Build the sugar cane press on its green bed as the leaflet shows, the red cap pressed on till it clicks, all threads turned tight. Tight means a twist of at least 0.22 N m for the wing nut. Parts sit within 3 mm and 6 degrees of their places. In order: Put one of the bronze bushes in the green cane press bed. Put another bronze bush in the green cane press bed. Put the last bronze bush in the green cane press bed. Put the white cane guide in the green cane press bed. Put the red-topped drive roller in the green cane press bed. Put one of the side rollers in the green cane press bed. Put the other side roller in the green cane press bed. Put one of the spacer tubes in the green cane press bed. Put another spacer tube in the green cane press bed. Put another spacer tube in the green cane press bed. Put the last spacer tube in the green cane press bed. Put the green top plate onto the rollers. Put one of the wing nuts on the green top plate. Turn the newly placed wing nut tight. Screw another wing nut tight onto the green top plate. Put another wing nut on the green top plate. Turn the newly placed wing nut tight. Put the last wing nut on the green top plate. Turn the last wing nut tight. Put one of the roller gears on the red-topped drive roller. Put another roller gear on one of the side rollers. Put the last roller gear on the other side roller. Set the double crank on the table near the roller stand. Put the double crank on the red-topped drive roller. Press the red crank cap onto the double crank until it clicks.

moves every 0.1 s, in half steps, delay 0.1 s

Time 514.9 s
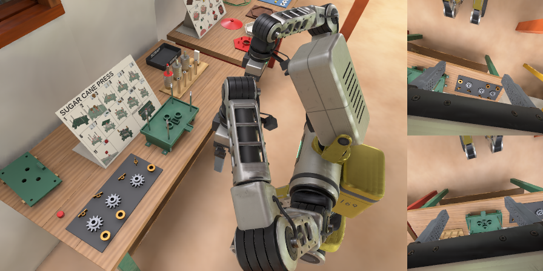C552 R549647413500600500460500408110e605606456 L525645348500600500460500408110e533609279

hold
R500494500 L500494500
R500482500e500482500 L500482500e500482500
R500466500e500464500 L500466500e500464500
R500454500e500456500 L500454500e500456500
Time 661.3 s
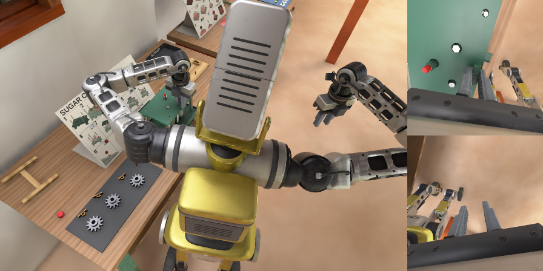C552 R614670399500600500596500527030e651629338 L488696439499600502589502454013e423651411

hold
L500496500
hold
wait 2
L500496500499500502500
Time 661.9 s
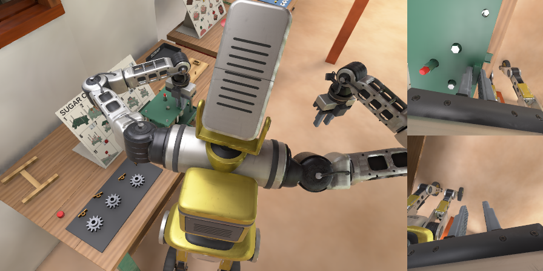C552 R614670399500600500596500527030e651629338 L488697439498600501589502454013e423652411

L501498498
L501502498
L500506500
L500506500
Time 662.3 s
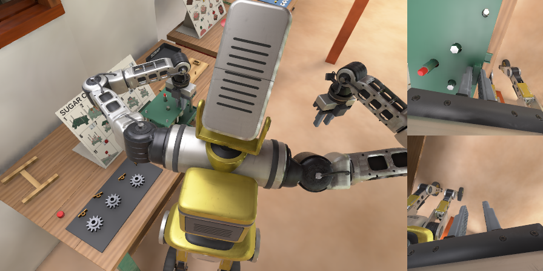C552 R614670399500600500596500527030e651629338 L488698439499600501589501454013e423652411

L500504500
L500504500
L500506500
L500506500500500500500
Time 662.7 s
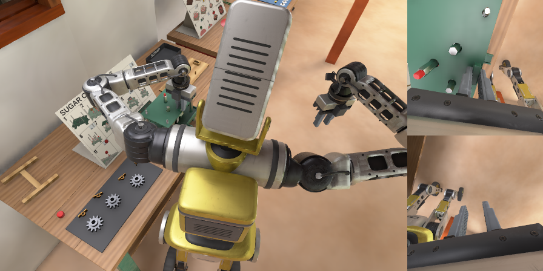C552 R614670399500600500596500527030e651629338 L488700439499600501589502454013e423653411

L500504500
L500496500501500503500
hold
hold
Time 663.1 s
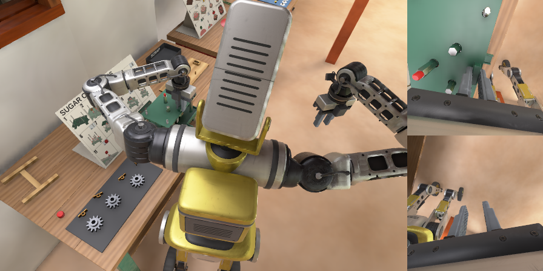C552 R614670399500600500596500528030e651629338 L488700439499600501589501454013e423653410

hold
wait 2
L500500500500500500511
hold
hold
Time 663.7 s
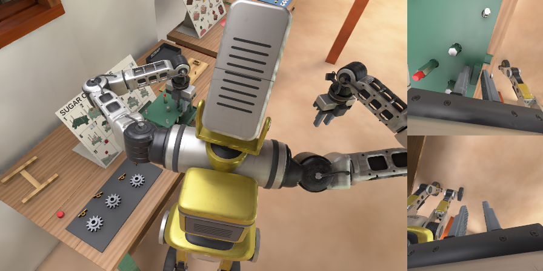C552 R614670399500600500596500527030e651629338 L488700439500600500589501454024e423653410

L499486497
L495464496
L478446491
L456434481
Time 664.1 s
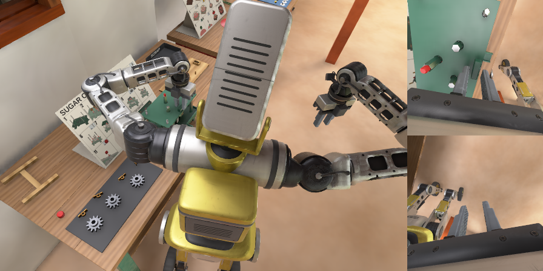C552 R614670399500600500596500527030e651629338 L487695438499600501589501454024e423652410

L439430474
L432430471498500499500
L428436470
L426446470
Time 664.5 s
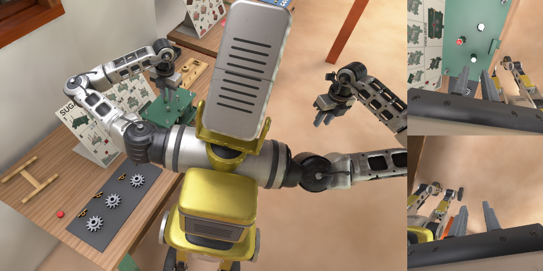C552 R614670399500600500596500528030e651630338 L474680433500600500589501454024e413645403

L432460471
L441472474500500500500
L456482481
L470490488
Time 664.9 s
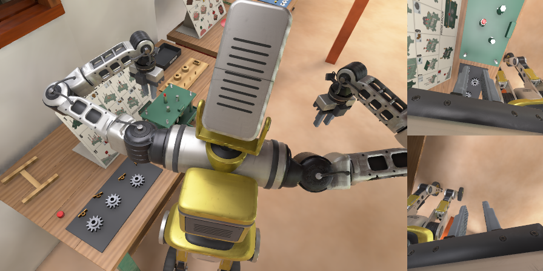C552 R614670399500600500596500527030e651630338 L459672427500600501589500454024e404642390

L484494493
hold
hold
hold
B500500494
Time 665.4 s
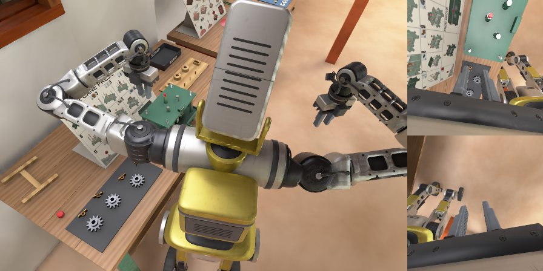C552 R614670399500600500596500527030e651630338 L456670425500600500589501454024e402641386

B500500479
L502500501 B500500462
R503500499 B500500448
L502500501500502500500 B500500439
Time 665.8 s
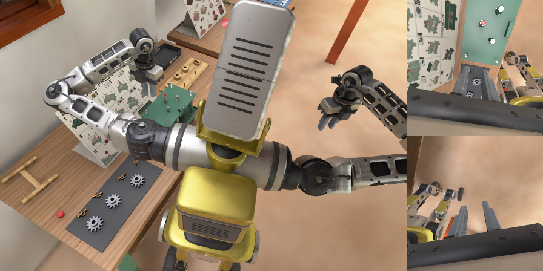C552 R618670393501600500598499522030e652629330 L462670429500600500586500448024e406641393

R501500498 B500500437
B500500441
B500500451
B500500465
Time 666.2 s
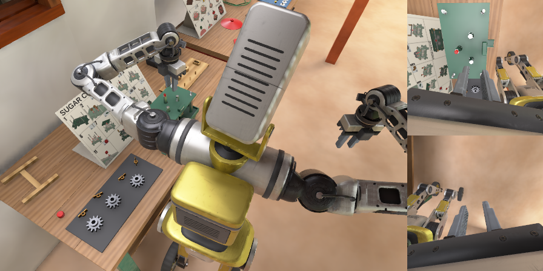C552 R628670373500600500600500503030e649630306 L482670439500600500574500433024e419641414

B500500483
R499500502 B504500496
R499500504 L497500501 B513500501
B524500501
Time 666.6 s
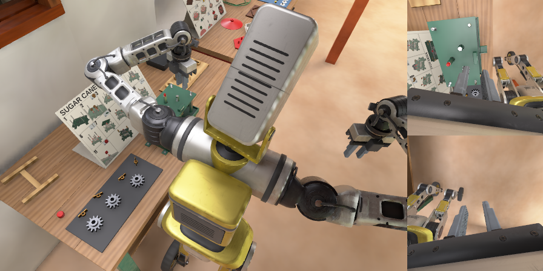C552 R631670366500600500600500496030e648630298 L489670441500600501569501428024e426642421

B535500500
B545500500
B553500500
B559500500
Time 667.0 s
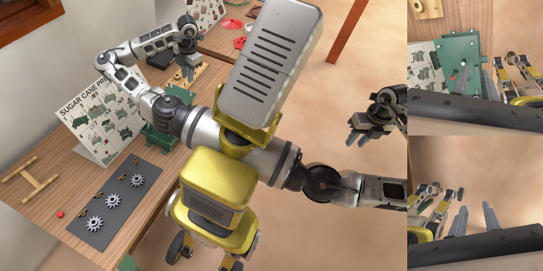C552 R637670380501600500600499496030e654629311 L496670454500600501569501428024e432641433

B563500500
R500500500 B564500500
B564500500
B561500500
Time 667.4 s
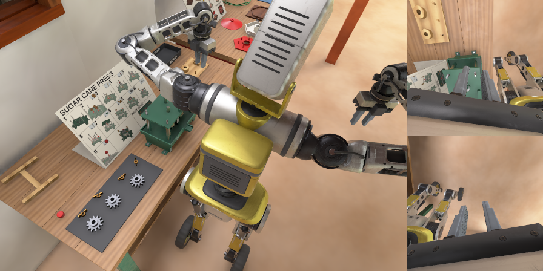C552 R650670404500600500600500497030e667629335 L509670479500600500569500428024e445641458

B557500500
B550500500
B542500500
B532500500
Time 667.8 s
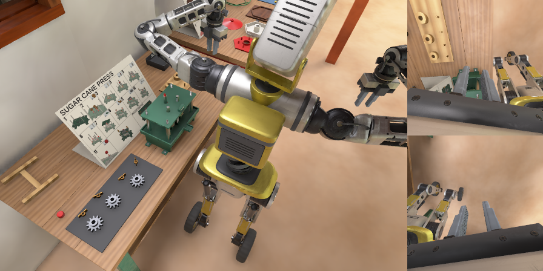C552 R662670427500600500600500497030e679629358 L521671501500600500569500428024e457641480

B521500500
B510500500
B502500503
B497500510
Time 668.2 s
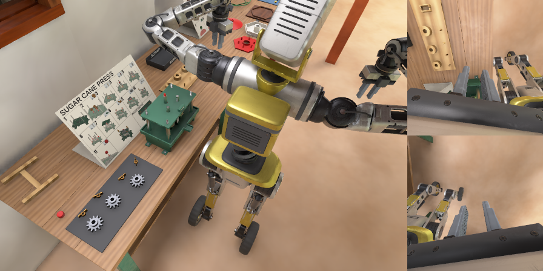C552 R667670436500600500600500496030e684629367 L525671511500600500569500428024e461641489

B495500519
B494500528
R499500502 L498500499500498500500 B493500537
B491500545
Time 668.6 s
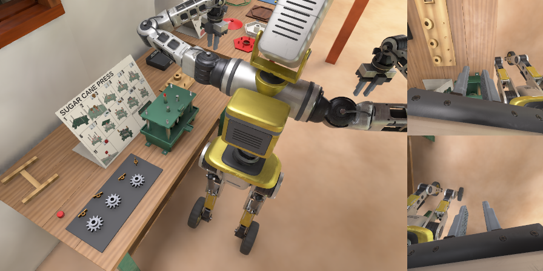C552 R664670440500600500600500502030e685629372 L519670507500600500573500432024e456641482

B489499552
B488499558
R500500500 L499500497 B487499564
B486499569
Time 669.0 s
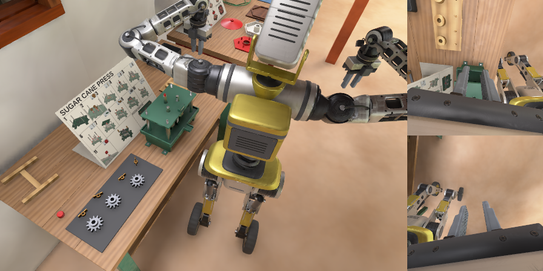C552 R654670452500600500598500518030e685629388 L500670495500600500584500445024e442641461

B484499574
B483499577
B483499579
B483499579
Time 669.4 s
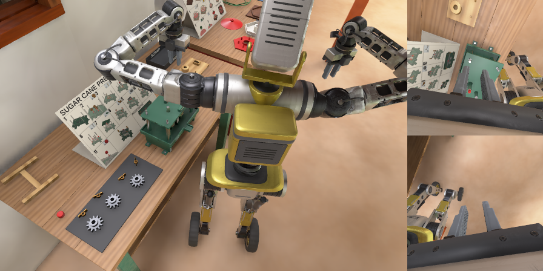C552 R638670466500600500592500539030e682629411 L478671473500600500594500465024e429641427

B483499579
B484498579
B484498577
B484499574
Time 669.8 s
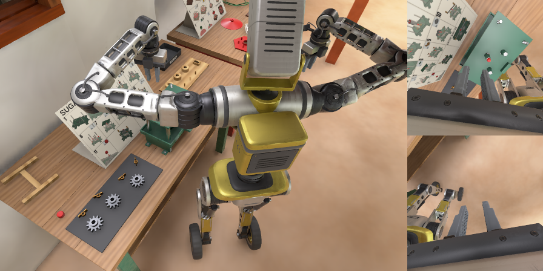C552 R616670477500600500580500560030e673629434 L460671444500600500599500489024e423641387

B485499569
B487499564
B488499559
B489500553
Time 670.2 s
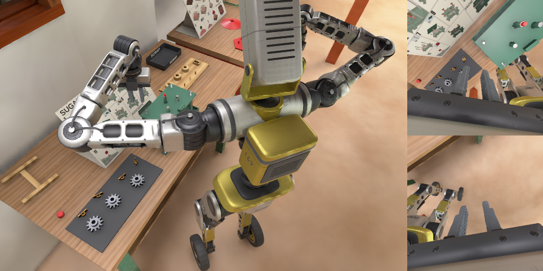C552 R596670481500600500565499576030e661629452 L450671416500600500599500511024e427641353

B490500545
L499500502 B492500537
R502500501 B494500528
B496500519
